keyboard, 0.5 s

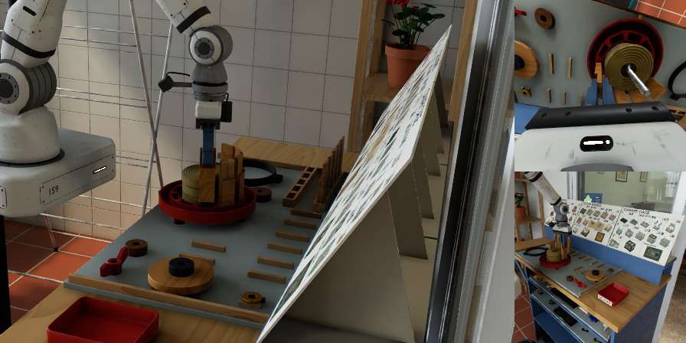R -74 438 1323, 1 100 0, -2 0 100, 7. Base. Camera 604, 2 33 94, 100 -6 0

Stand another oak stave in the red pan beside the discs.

> f7 x7
